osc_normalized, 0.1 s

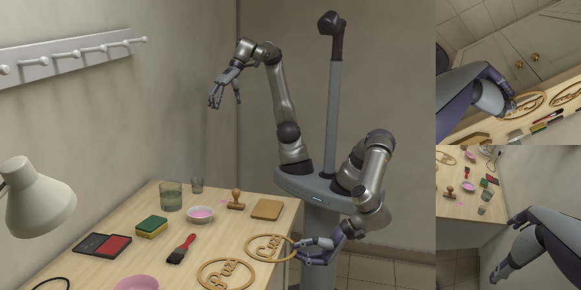R 395 -212 286, 0 0 -100, 100 0 0, 106, tips 16 -12 136, 28 115 137, 6 116 138, -18 116 134. L 654 436 -1, 74 -67 1, -1 0 100, 10, tips 17 -38 137, 24 -64 138, 5 -64 138, -13 -65 134. Camera 1548 1228 732, -57 -75 -32, -79 61 -1

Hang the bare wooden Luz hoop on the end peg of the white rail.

[0.000, 0.000, 0.000, 0.000, 0.000, 0.000, -1.00, 0.000, 0.000, 0.000, 0.000, 0.000, 0.000, 0.000, 0.000, 0.000, 0.000, 0.000, 0.000, 0.000, 0.000, 0.000, 0.000, 0.000, 0.000, 0.99, 0.000, 0.000, 0.000, -0.001, 0.009, 0.000, 0.000, 0.009, 0.000, 0.001, 0.009, 0.000]
